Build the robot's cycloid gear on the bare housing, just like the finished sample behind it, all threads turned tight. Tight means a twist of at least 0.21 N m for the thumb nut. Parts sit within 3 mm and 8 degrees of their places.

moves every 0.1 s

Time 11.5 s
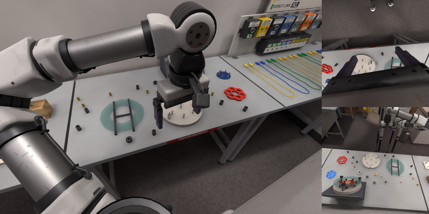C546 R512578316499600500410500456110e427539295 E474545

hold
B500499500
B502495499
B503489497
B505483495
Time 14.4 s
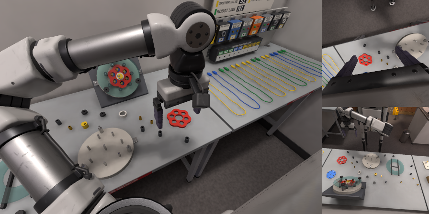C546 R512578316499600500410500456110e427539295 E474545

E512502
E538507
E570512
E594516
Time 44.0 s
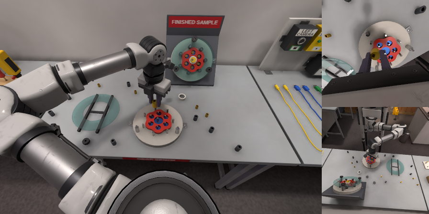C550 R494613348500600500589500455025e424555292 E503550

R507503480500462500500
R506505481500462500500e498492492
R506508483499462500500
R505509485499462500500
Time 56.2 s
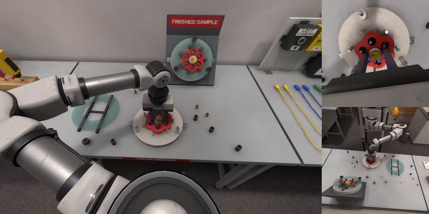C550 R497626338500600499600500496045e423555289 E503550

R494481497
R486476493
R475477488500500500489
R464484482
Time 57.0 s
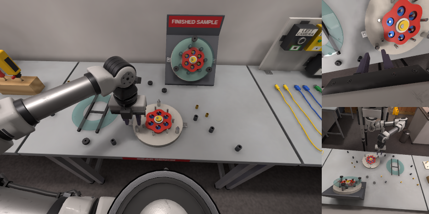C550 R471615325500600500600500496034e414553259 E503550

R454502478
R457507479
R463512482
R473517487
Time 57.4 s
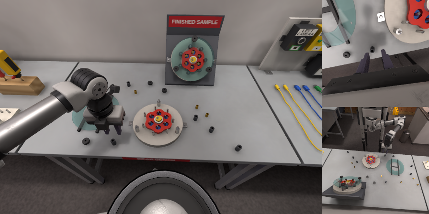C550 R455619317500600499600500496034e413558239 E503550

R484518492
R493515496
R497509499501499500500e500508498
Re499507498
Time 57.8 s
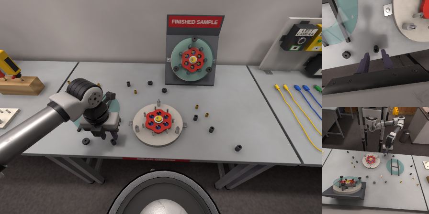C550 R452624315500600500600500496034e413561235 E503550

hold
hold
hold
hold
R502507500
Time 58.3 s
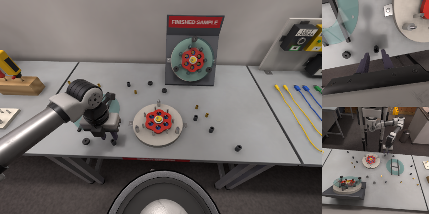C550 R452624315500600500600500497034e413563235 E503550

R503513499
R503517499
R501515500
R500511500
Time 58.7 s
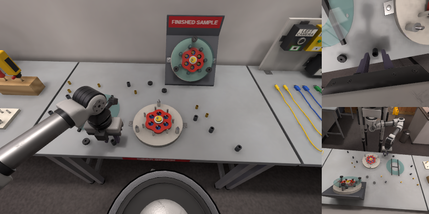C550 R453630315500600500600500497034e412565235 E503550

R500506500
R500503500
R500501500
hold
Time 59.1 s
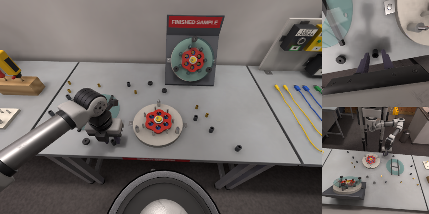C550 R453632315500600500600500497034e412566235 E503550

R500500500500500501466
hold
hold
hold
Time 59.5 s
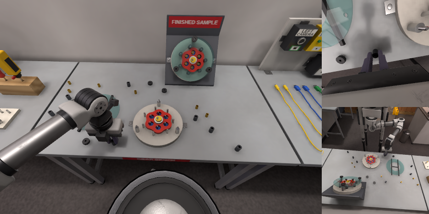C550 R453632315499600500600501497017e412566236 E503550

hold
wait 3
R500491500
R500482500
R502472500
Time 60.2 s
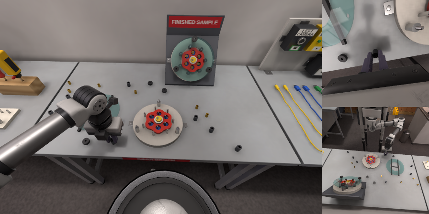C550 R453628315499600500600501497017e412564235 E503550

R506466501
R516463503
R527466505
R539477506
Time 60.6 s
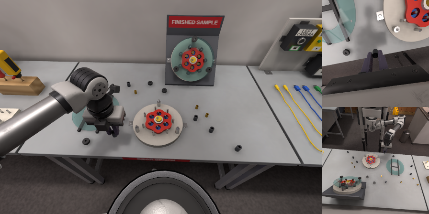C550 R459614316499600500600501497017e413556239 E503550

R546488508
R549496509500501499500
R549500509
R547504507500500499500
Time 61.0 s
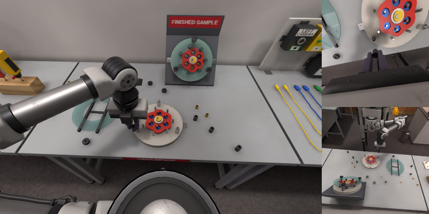C550 R478611320499600500600501496017e415550256 E503550

R542509507
R530514505
R519517503
R509513502
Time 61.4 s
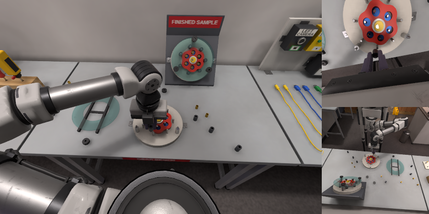C550 R491616322500600500600500496017e418548271 E503550

R504508501
hold
R500501500
hold
hold
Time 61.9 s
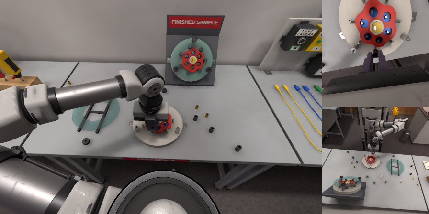C550 R492619322500600500600500496017e418549272 E503550

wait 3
R500501500
R500503500
R500504499
R500505499
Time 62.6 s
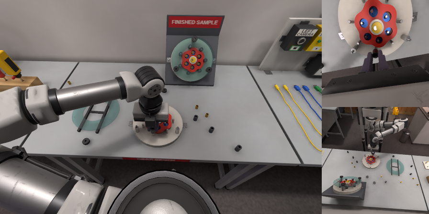C550 R492620322500600500600500496017e418549273 E503550

R500506500
R500506500
R500506500
R500506500
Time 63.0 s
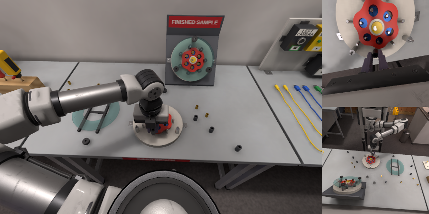C550 R492622322500600500600500496017e418550273 E503550

R500506500
R500506500
R500506500
R500506500
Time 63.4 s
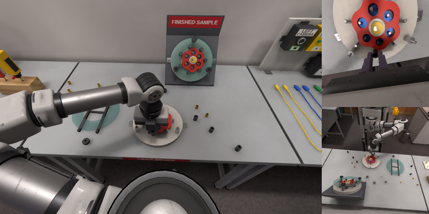C550 R492625322500600500600500496017e417551274 E503550

R500506500
R500506500
R500504500
hold
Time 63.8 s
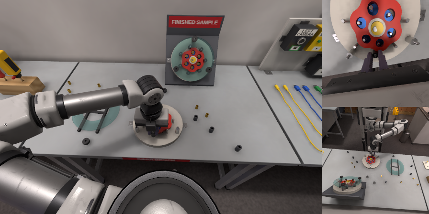C550 R492627322500600500600500496017e417552274 E503550

hold
R500501500500500500510
R500501500500500500508
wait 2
R500498500
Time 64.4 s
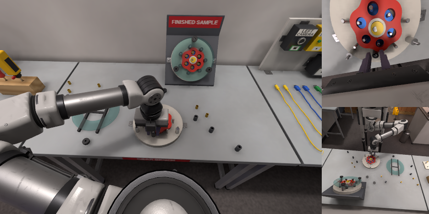C550 R492627322500600500600500496025e417552274 E503550

R501490500
R504482502
R513476507
R523476512500500500509
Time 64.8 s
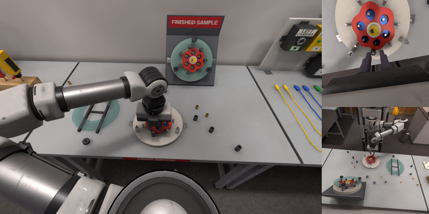C550 R496619324500600500600500496025e419549276 E503550

R535482517
R543490521e527493551
R548496523
R548500524
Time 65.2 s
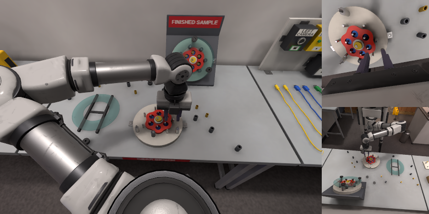C550 R510616331500600500600500496034e429545295 E503550

R548500523
R547501523
R545505522
R540510520
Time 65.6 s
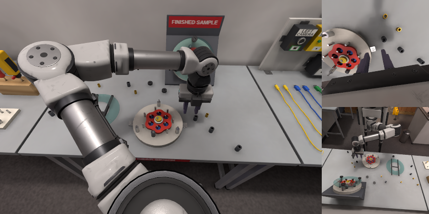C550 R529616341499600500600501496034e445544313 E503550

R530515515
R519518509
R508516505
R503511502500500500500
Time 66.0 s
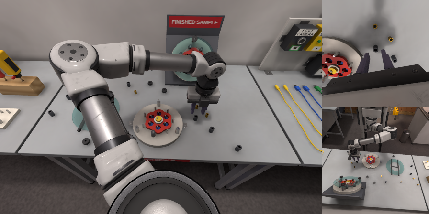C550 R538623345500600500600500496034e454548321 E503550

hold
hold
hold
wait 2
R499507499
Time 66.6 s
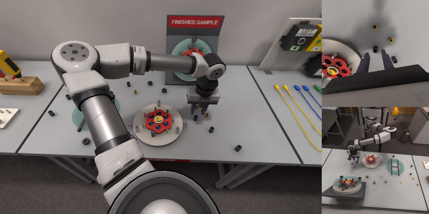C550 R538624345500600500600500496034e454548321 E503550

R499514499
R499517499
R500515500
R500511500
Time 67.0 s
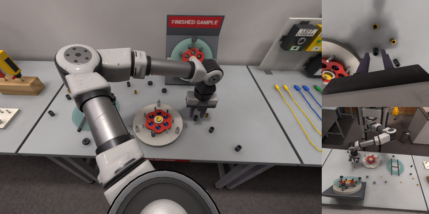C550 R538630345500600500600500496034e454551322 E503550

R500506500
hold
hold
R500501500500500500466
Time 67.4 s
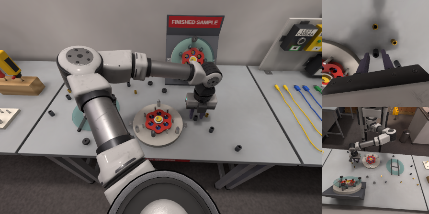C550 R538631345500600500600500496034e454552322 E503550

hold
R500500500
hold
hold
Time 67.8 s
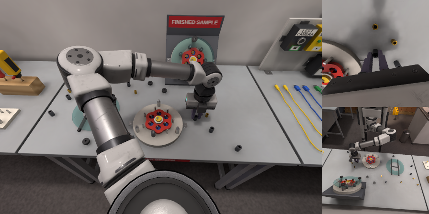C550 R538632345500600500600500496017e454552322 E503550

hold
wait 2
R500492500
R500483500
R499473499
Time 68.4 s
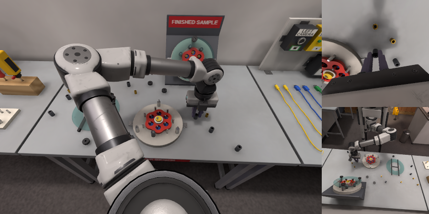C550 R538627345500600500600500496017e454550322 E503550

R496467498
R487464496e486490486
R478465493e475504483
R466476490e466510477
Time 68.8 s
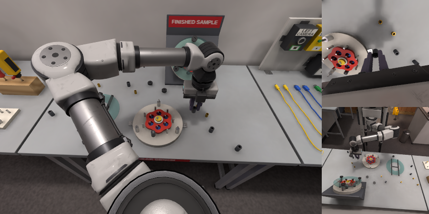C550 R532613343500600501600500496017e448547316 E503550

R459488489
R458500488
R463508489
R473514492
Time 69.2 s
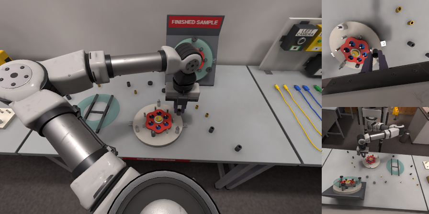C550 R516614338500600500600500496017e435549304 E503550

R483517495
R492514498
R497509499
hold
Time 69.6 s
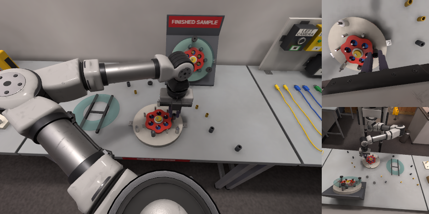C550 R513618337500600500600500496017e431552301 E503550

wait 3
R500500500
hold
hold
R500501500
R500502500
R500503501
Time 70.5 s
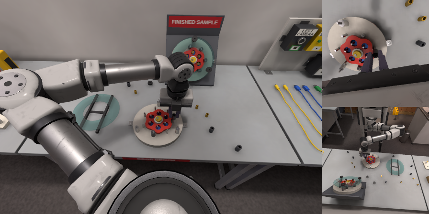C550 R513619337500600500600500496017e431552301 E503550

R500504501
R500505500
R500506499
R500506500
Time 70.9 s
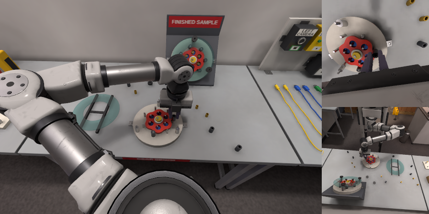C550 R513621337500600500600500496017e431553302 E503550

R500506500
R500506500
R500506500
R500506500
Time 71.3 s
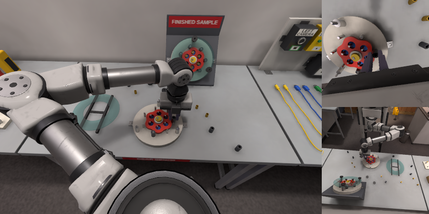C550 R513623337500600500600500496017e431554302 E503550

R500506500
R500506500
R500506500
R500505500
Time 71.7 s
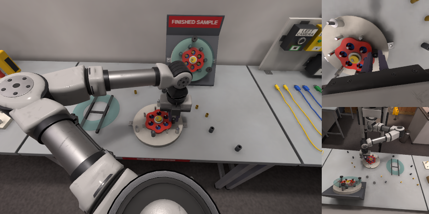C550 R513626337500600500600500496017e431555302 E503550

hold
hold
R500501500500500500510
R500501500500500500508
hold
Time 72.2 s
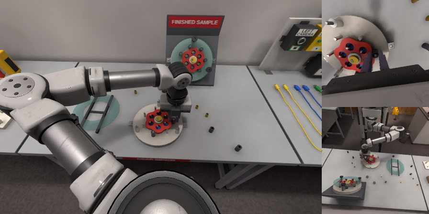C550 R513627337500600500600500496026e431556303 E503550

R500500500
R500498500
R499490501
R496482504
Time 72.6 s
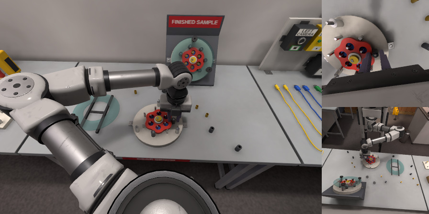C550 R513625338500600500600500496025e431555302 E503550

R490476512
R482476520500500500509
R474483530
R467491536
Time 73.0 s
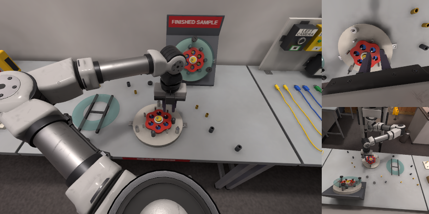C550 R506616345500600500600500496025e429552299 E503550

R464497539
R464499540
R464500540e498509501
R464500540e500510504
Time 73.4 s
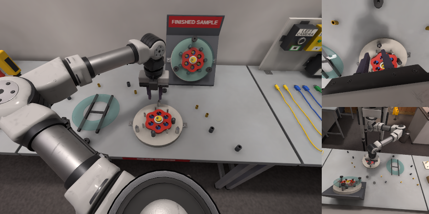C550 R491615361500600500600500496034e428555298 E503550

R464501540
R464501540
R464500540
R464500540
